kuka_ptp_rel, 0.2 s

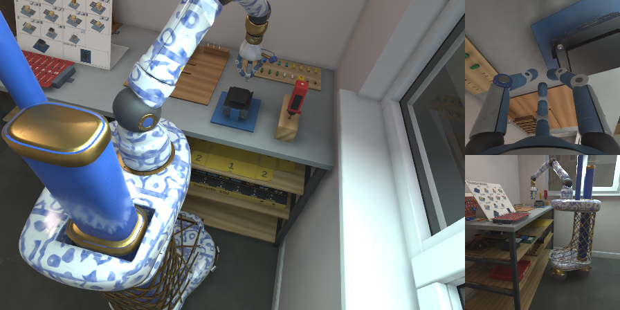R joints 38 37 20 91 -13 52 -143, 534 -205 978, 5 2 -100, -62 78 -1, 19, tips 0 -18 147, 15 9 147, -15 9 147. Torso joints 584. Base. Camera -395 -291 1628, 62 6 -78, 22 -97 10

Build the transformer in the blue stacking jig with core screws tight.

PTP_REL {A1 -4.87, A2 3.05, A3 -0.77, A4 -4.79, A5 1.36, A6 -1.44, A7 8.71}
GRIP(18.7)
